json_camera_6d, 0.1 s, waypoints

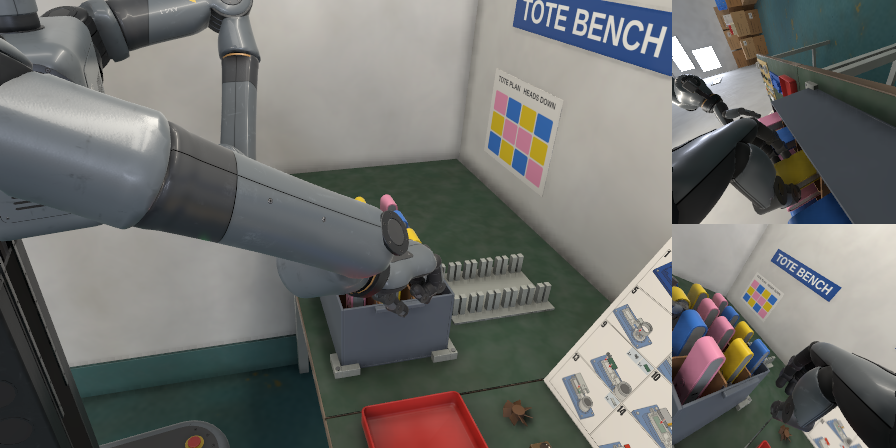R 103 103 697, 28 70 66, 73 -60 33, 18, tips 17 29 123, 25 64 124, 6 64 124, -13 41 66. L -7 15 895, 89 23 39, -21 -55 81, 34, tips 17 -19 124, 26 -70 125, 6 -69 124, -14 -43 56. Base. Camera 1403, -1 -87 -50
{"right": {"position": [0.103, 0.103, 0.697], "rotation": [-0.620, -0.392, 0.680, 0.734, -0.596, 0.326], "gripper": 0.018, "thumb": [0.017, 0.029, 0.123], "index": [0.025, 0.064, 0.124], "middle": [0.006, 0.064, 0.124], "ring": [-0.013, 0.041, 0.066]}, "left": {"position": [-0.007, 0.015, 0.895], "rotation": [-0.398, 0.802, 0.445, -0.207, -0.551, 0.808], "gripper": 0.034, "thumb": [0.017, -0.019, 0.124], "index": [0.026, -0.070, 0.125], "middle": [0.006, -0.069, 0.124], "ring": [-0.014, -0.043, 0.056]}, "base": [0.000, 0.000, 0.000]}

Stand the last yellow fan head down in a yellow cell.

{"right": {"position": [0.103, 0.103, 0.698], "rotation": [-0.623, -0.390, 0.678, 0.734, -0.593, 0.332], "gripper": 0.019, "thumb": [0.017, 0.028, 0.123], "index": [0.025, 0.063, 0.124], "middle": [0.006, 0.064, 0.124], "ring": [-0.013, 0.041, 0.066]}, "left": {"position": [-0.007, 0.015, 0.895], "rotation": [-0.399, 0.802, 0.444, -0.206, -0.550, 0.809], "gripper": 0.036, "thumb": [0.018, -0.018, 0.124], "index": [0.026, -0.071, 0.125], "middle": [0.006, -0.070, 0.125], "ring": [-0.013, -0.043, 0.056]}, "base": [0.000, 0.000, 0.000]}
